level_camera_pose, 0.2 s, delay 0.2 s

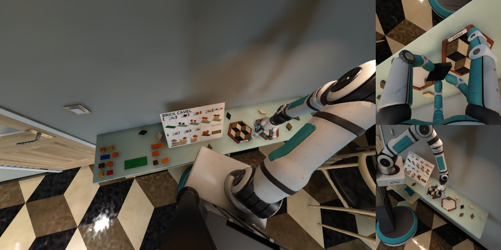R 506 809 325, -1 100 0, -31 0 95, 32, tips 0 -26 132, 90 -29 145, 14 18 133, -14 19 133, -89 -29 145. Base. Camera 937, 0 91 41, 100 0 0
R627702331499600500469500595032t500500500i500500500m500500500r500500500l500500500 B500500500

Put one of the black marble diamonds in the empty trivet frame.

R650714334500600500518500598017t500512492m493492494r507489492
